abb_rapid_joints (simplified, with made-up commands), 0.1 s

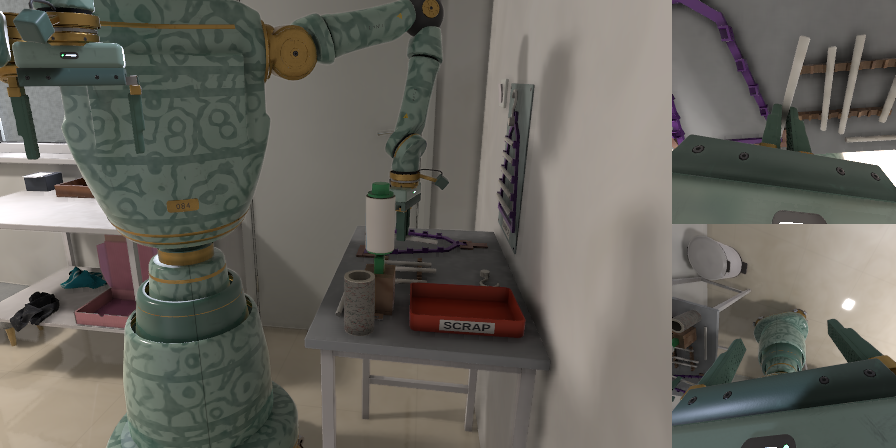R joints 119 34 -95 116 -109 107 -133, 427 -112 339, 0 0 -100, 0 -100 0, 110. L joints 7 110 -73 126 42 -22 -72, 157 487 62, 0 -1 -100, 67 -75 0, 8. Torso joints 252. Base. Camera 1089 -22 416, -90 33 -30, 35 94 -1
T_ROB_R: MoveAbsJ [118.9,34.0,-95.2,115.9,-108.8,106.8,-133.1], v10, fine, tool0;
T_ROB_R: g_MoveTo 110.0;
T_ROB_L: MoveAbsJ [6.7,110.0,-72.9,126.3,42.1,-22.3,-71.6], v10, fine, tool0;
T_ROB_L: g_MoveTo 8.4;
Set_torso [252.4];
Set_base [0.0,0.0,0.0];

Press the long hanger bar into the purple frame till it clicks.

T_ROB_L: MoveAbsJ [6.1,111.1,-77.0,125.6,31.2,-18.0,-78.9], v200, fine, tool0;
T_ROB_L: g_MoveTo 0.0;
